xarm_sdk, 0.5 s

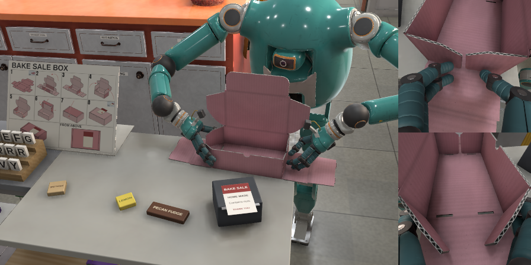R 504 -134 788, -2 84 -54, 100 5 5, 126, tips 0 -77 143, 12 81 141, -12 78 144. L 476 103 787, 18 -68 -71, -97 -26 0, 41, tips 0 33 145, 12 -25 146, -12 -25 146. Base. Camera 1544 290 1600, -75 -36 -55, -40 91 -5
right.set_servo_cartesian([504.2, -134.2, 788.4, 174.6, -57.3, 97.6])
right.set_gripper_position(850)
right.move_thumb(0.0, -77.3, 143.1)
right.move_index(11.5, 81.0, 141.4)
right.move_middle(-11.5, 77.8, 144.2)
left.set_servo_cartesian([476.2, 103.4, 787.2, -179.8, -44.8, -75.2])
left.set_gripper_position(280)
left.move_thumb(0.0, 33.3, 144.7)
left.move_index(11.5, -25.3, 145.6)
left.move_middle(-11.5, -25.3, 145.6)
base.move(0.0, 0.0, 0.0)

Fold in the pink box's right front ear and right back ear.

right.set_servo_cartesian([501.9, -130.9, 783.3, 175.4, -57.4, 96.9])
right.set_gripper_position(840)
right.move_thumb(0.0, -52.5, 150.2)
right.move_index(11.5, 70.7, 145.5)
right.move_middle(-11.5, 48.7, 151.8)
left.set_servo_cartesian([474.2, 129.9, 792.0, -180.0, -46.2, -78.4])
left.set_gripper_position(287)
left.move_thumb(0.0, 31.2, 145.0)
left.move_index(11.5, -30.0, 146.5)
left.move_middle(-11.5, -30.2, 146.1)
base.move(0.1, 0.1, 0.0)
